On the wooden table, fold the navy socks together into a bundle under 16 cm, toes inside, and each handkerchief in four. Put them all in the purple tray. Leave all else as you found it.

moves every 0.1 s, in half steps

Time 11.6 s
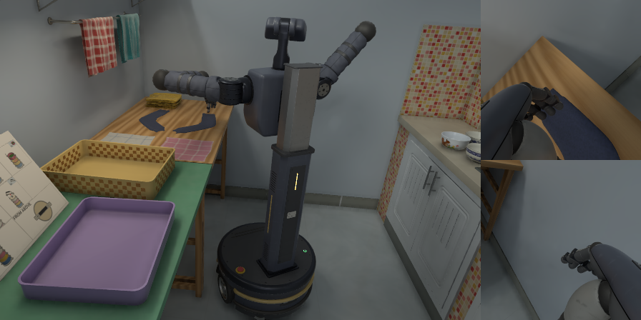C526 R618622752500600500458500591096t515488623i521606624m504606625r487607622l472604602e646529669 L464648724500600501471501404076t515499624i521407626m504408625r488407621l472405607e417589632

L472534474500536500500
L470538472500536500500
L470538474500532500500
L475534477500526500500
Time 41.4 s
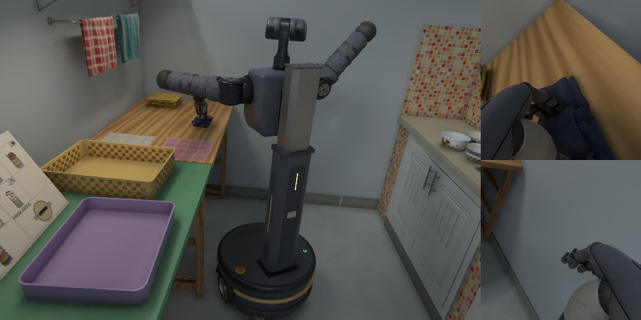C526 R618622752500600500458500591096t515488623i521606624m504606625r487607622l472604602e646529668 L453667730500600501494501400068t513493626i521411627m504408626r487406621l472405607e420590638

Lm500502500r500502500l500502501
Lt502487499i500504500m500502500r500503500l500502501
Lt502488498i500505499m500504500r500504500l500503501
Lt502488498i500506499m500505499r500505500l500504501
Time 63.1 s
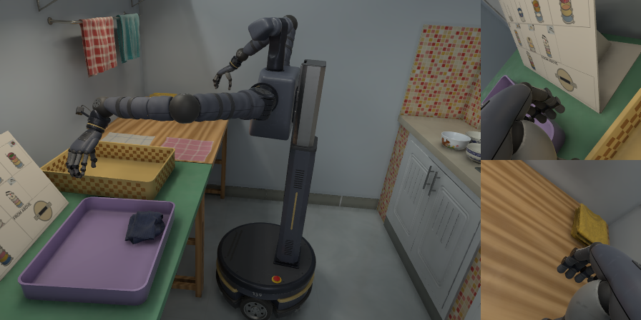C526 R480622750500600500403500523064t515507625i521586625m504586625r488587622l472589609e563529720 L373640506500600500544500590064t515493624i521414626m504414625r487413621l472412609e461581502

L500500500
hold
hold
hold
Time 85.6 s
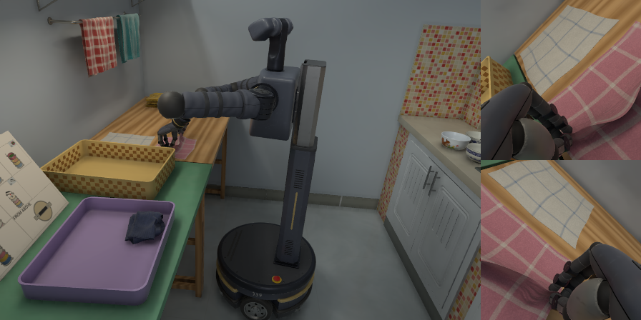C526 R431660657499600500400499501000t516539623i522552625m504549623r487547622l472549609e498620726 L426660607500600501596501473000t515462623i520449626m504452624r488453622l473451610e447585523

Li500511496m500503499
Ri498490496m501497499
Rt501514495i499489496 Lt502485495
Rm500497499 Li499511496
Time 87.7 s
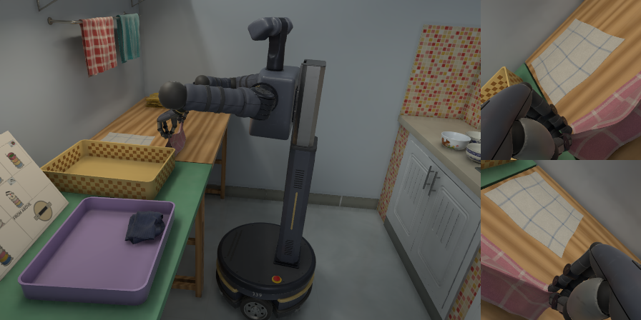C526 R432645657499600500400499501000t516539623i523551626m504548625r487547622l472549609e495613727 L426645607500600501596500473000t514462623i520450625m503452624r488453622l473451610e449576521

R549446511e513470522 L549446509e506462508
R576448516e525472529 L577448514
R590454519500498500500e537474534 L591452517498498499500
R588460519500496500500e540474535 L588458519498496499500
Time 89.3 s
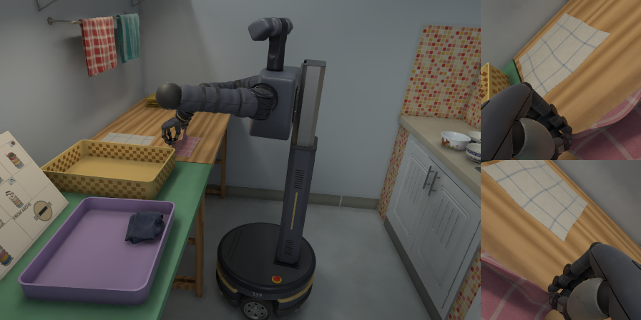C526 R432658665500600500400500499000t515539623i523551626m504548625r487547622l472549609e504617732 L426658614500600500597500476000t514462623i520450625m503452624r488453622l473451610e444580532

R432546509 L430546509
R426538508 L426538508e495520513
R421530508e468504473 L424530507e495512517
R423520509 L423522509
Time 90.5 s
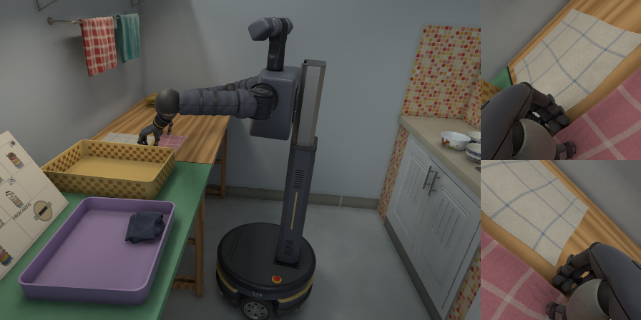C526 R408667668499600500400499499025t515527624i521567626m504566626r488564621l472566609e494620722 L402667617499600500597501476023t515472625i521434626m504436625r488435621l472434610e442587538

Lt500501500i500499500
hold
Ri500499500 Li500501500
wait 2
R504484501 L504484499
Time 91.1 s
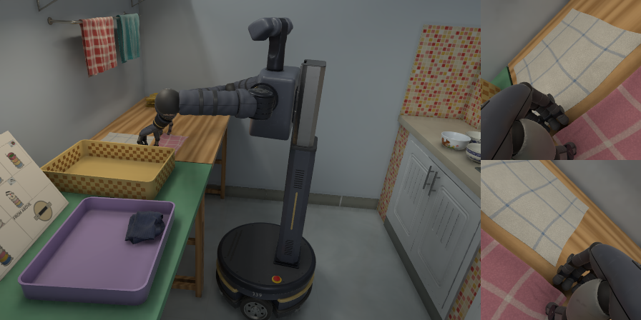C526 R408667668499600500400499499025t515527624i521566626m504567625r487567622l473569610e494620722 L402667617499600500597501476024t515473625i521434626m504433625r487433622l472431609e442587538

R510472501500498500500t500502500i500498500m500498500r500498500l500498500 L511470499t500498500i500502500m500502500r500502500l501502500
R529472499t500504499i500497499 L531472500500502500500t500494499i500503499m500501500e504476493
R547484496500498500500t500502500i500498500 L550486499t500498500i500502500m500502500
R557494496500498500500t500505499i500497499m500499499e528496526 L560496499500502500500
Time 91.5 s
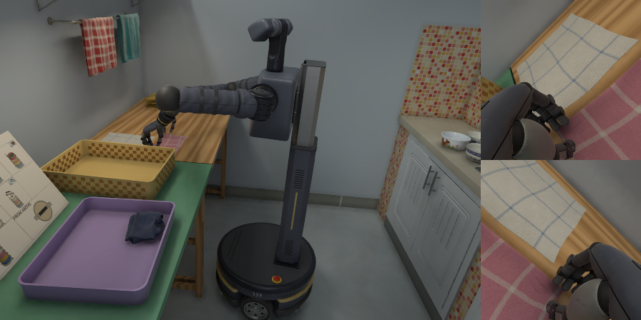C526 R413662668499600500400499498020t515530624i521564625m504565625r487565622l472567610e496619725 L408662617499600500597501475019t515469624i521436625m504435625r487435622l473433609e442583536

R555504494t500500501i500501501m500499500 L558502499500502500500
R543520495500498500500i500501500 L546518498500502500500
R526532496 L529532499500502500500
R510530501500498500500t500499500 L512532501
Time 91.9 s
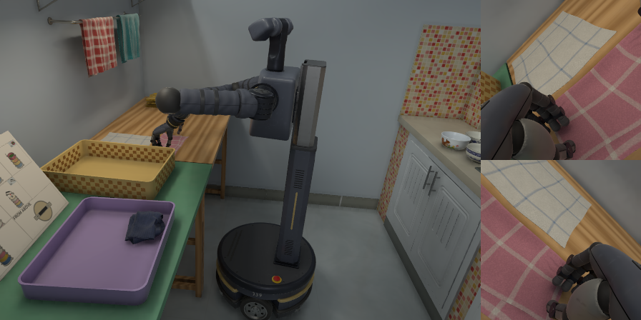C526 R423665667498600500400498496020t515530625i521564625m504564625r487565622l472567610e501620729 L418665617499600501596502474019t515470625i521436625m504436625r487435622l473433609e442586535

R504524501 L504524501
R506512500 L504512499
R511504499 L509504498
R515504498 L513504497
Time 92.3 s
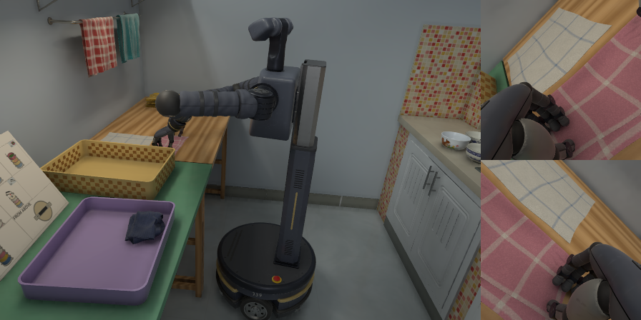C526 R424668667498600500400498496019t515530624i521564625m504564625r487565622l472567610e503622729 L419668617499600501596502473018t515469624i521436625m504436625r487435622l473433609e442588535

R519504497 L517504496t500502500
R521504497t500498501 L519504497t500503500
R523504498t500497501 L519504497
R519504499m500501500 L517504498t500504501
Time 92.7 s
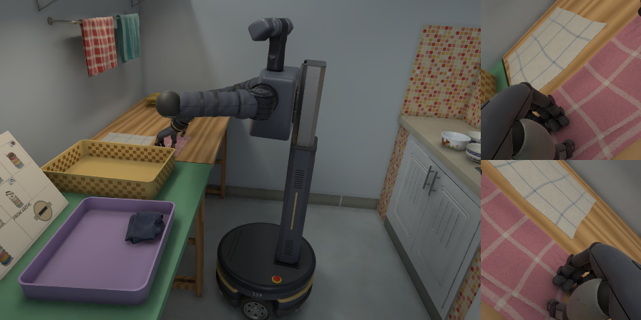C526 R428668666498600500400498496018t515532624i521564625m504564625r487565622l472567610e505622730 L423668616498600501596502474019t515469624i521436625m504436625r487435622l473433609e442588535

R515502498t500496501 L513500497
R509488498 L509488498e501484498
R504472499t500495501 L502472499
R500460500t500498500 L500460500t501500500
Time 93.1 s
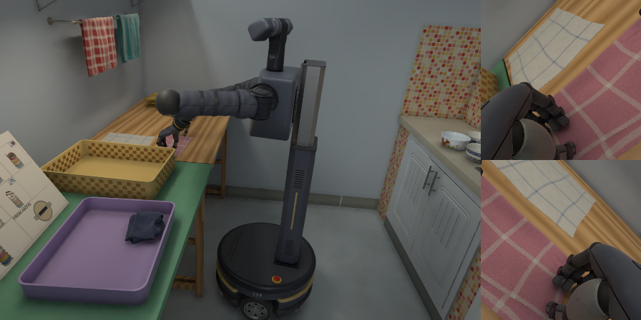C526 R430665666499600500400498496022t515528625i521564625m504565625r487565622l472567610e506621731 L424666616499600501596501473021t515472625i521436625m504436625r487435622l473433609e443586534

R500460500t500501500 L500460500t500499500
R500474500 L500476500
L500492500
hold
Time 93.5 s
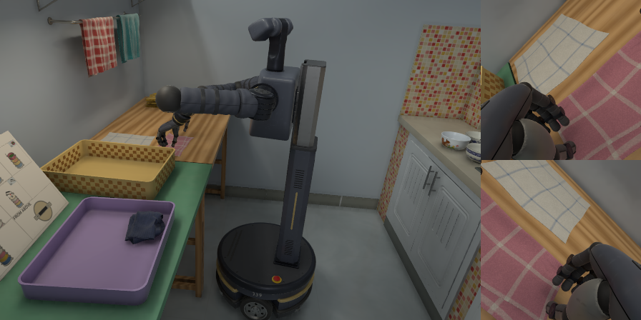C526 R430660666498600500400498496021t515529625i521564625m504565625r487565622l472567610e505619732 L424660616499600501596501473021t515471625i521436625m504436625r487435622l473433609e443583533

hold
R497476503e495480505 L499480504
R496454509t500497499i500504500m500503500r500504500l500504500 L498464508500504500500t500503500i500496500m500496501r500496500l500496500
R491450518t500488499i500512500m500512500r500510500l500511500 L497466518500514500500t500512500i500487500m500488501r500489500l500489500
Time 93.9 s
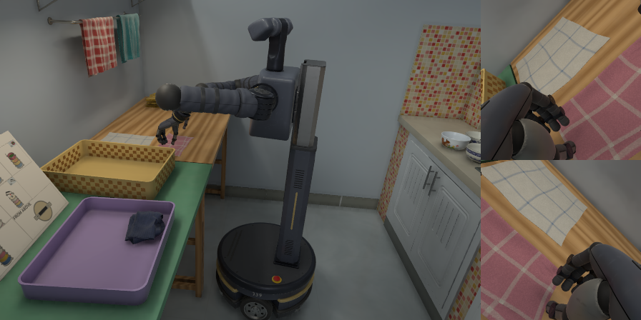C526 R429655667498600500400498496022t515529625i521565625m504565625r487565622l472568610e504616732 L424656617499600501596501472022t515472625i521435625m504435625r487434622l473432609e443581533

R489462526501500498500t500480500i500520500m500515500r500517500l499520500 L495478526500524500500t500520500i500480500m500485501r500486500l499480501
R487472528t500482500i500518500m500518500r500514500l500518499 L494490530500532500500t500520500i500480500m500482500r500481500l500480500e501484502
R487480526t500488500i500511500r500513500 L493496525500536500500m500486499
R490486522 L494500521500538500500r500491500
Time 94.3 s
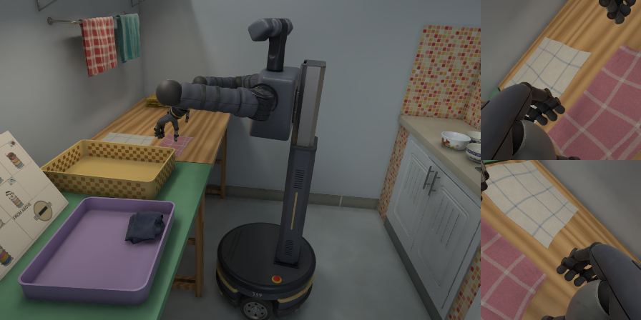C526 R427649672499600500400499496061t515509624i521585625m504584626r487583622l472588609e505612734 L423654622499600500588501452063t515493625i521413626m504415626r487414622l472410609e444578534

R490486522 L495502519502538501500
R491488520 L495502517502538501500
R491490520 L495504517500536500500
R491490520 L497504518500536500500
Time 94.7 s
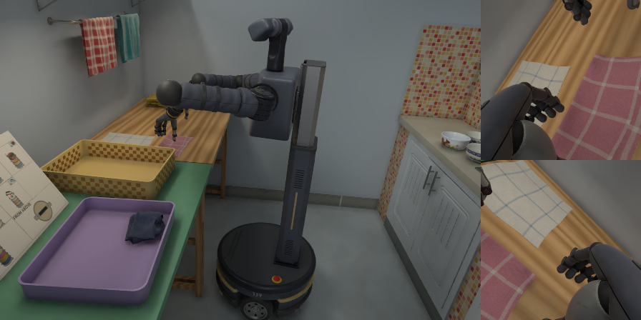C526 R425646677499600500400499496064t515507624i521586625m504586625r487587622l472589609e506611735 L422654626499600501571501430068t515495625i521412626m504412625r487411622l473410609e444578533

R491490520 L497506518500538500500e499484512
R493492521 L495504517500538500500e498484514
R493492521 L495504517500538500500e498486516
R491492520 L498506516500536500500
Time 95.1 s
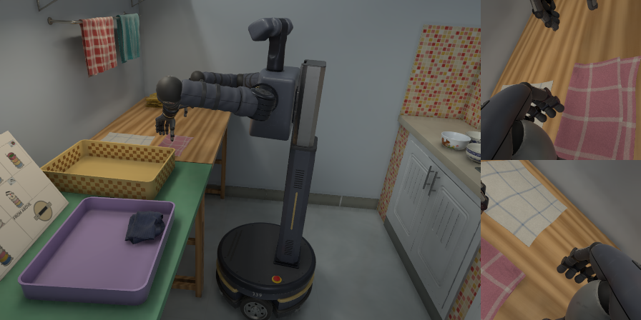C526 R423645681499600500400499496064t515507624i521586625m504586625r487587622l472589609e507609736 L421655630500600501549501413068t515495625i521412626m504412625r487411622l473410609e444575536

R491492520 L495504517500536500500
R491492520 L495506517500538500500
R490492522 L495508517502538501500
R490492522 L497508518502538501500
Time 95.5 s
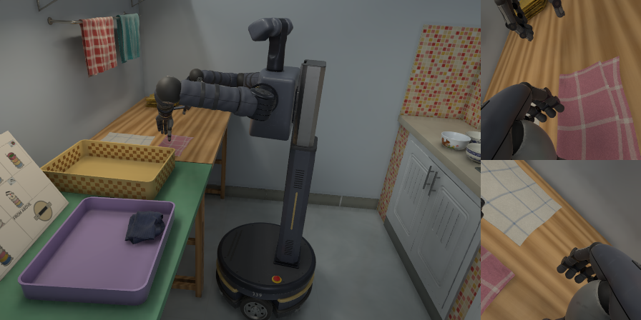C526 R421643686499600500400499496064t515507624i521586625m504586625r487587622l472589609e508608737 L420657634500600501524501403068t515495625i521412626m504412625r487411622l473410609e442578539

R490492524 L495508519500538500500
R487490526 L494506521499538502500
R487490526 L496506522499534502500e494536521
R490492522e501490502 L497506518500528500500e494526523
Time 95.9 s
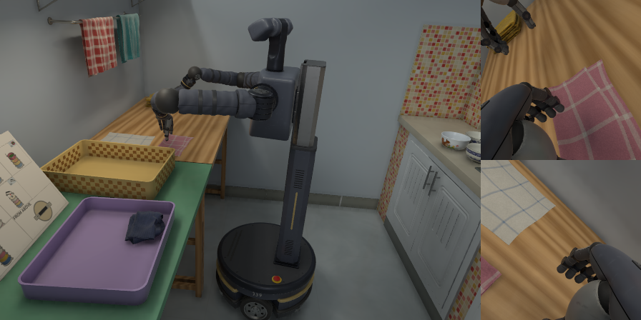C526 R418641691499600500400499496064t515507624i521586625m504586625r487587622l472589609e508608738 L419658639500600501498501400068t515495625i521412626m504412625r487411622l473410609e441588542

R494494517 L498506514500520500500
R496494509500500500500 L498502508502510501500
hold
hold
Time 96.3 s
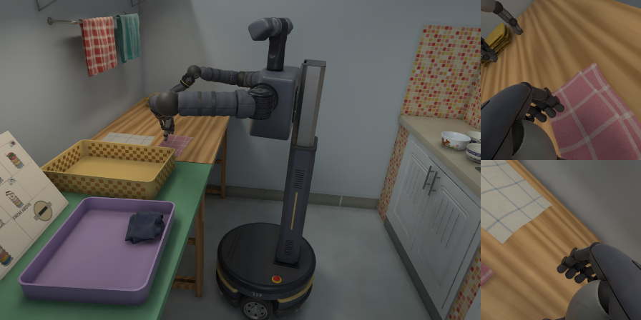C526 R417640693500600500400500496064t515507624i521586625m504586625r487587622l472589609e509606738 L419659641500600502488502401068t515495625i521412626m504412625r487411622l473410609e440591545

hold
L502516501
L504532501498502501500
L506542502
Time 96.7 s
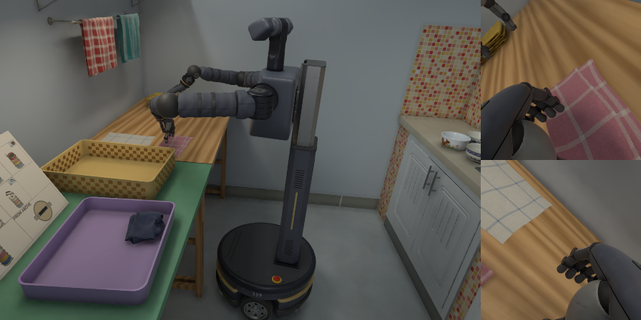C526 R417640693499600500400499496064t515507624i521586625m504586625r487587622l472589609e509606738 L420662641500600501488501401068t515495625i521412626m504412625r487411622l473410609e440592545

L504538501
L502532499
L500520500
L500510500
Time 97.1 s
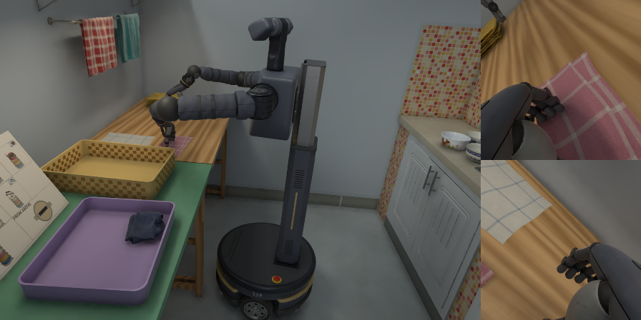C526 R417640693499600500400499496064t515507624i521586625m504586625r487587622l472589609e509606738 L420668641500600501487501401069t515496625i521412626m504412625r487411622l473410609e440596546

Lt500497500i500501500m500501500r500505500l500505500
Lt501492500i500504500m500502500l500505500
L501508498t501486500i500507500m500504500l499504500
R500500500 Lt501484499i500508500m500505500r500503500l499500499
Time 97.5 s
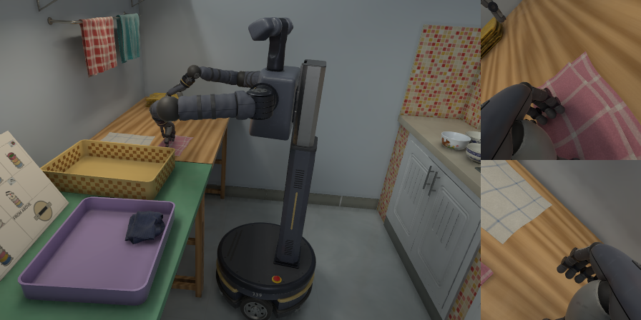C526 R418640693499600500400499496064t515507624i521586625m504586625r487587622l472589609e509606738 L420668641499600501487501401060t515490625i521416626m504414625r487416622l473418611e440596546

Lt501484499i500508500m500506500r500504500l499500498
Lt501486498i500509499m500507499r500506500l499502498
Lt501488498i500511499m500508499r500508500l499505498
Lt501491499i500510499m500508500r500508500l499506499
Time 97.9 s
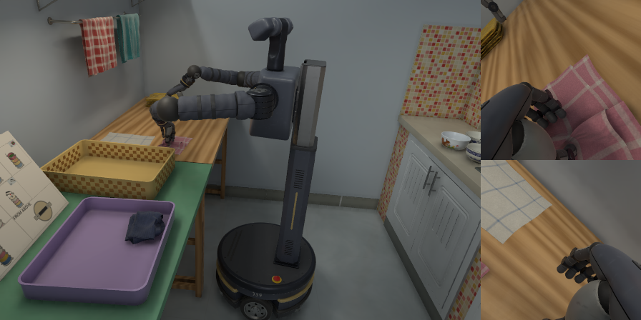C526 R418640693499600500400499496064t515507624i521586625m504586625r487587622l472589609e509606738 L420668641500600501487501401035t516474623i521424625m504423624r487423622l472422609e440596546

Lt500497500r500507500l500506500
Lt500501501m500504501r500506500l500506500
hold
Lt499505501i500500501m500500501r500499500l500499500
Lt499503501i500499501r500502500l500501500
